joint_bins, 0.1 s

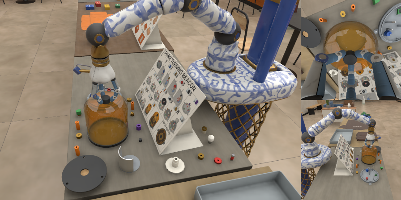R joints -27 52 -22 65 19 67 143, 626 166 190, -1 1 -100, -73 -68 0, 28, tips 0 -23 146, 17 9 146, -21 13 146. Torso joints 582. Base. Camera 635 894 722, -20 -77 -60, -97 23 4

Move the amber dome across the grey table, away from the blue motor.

128 125 127 127 127 133 128 25 128 128 128 127 128 128 129 127 128 128 128 128 128
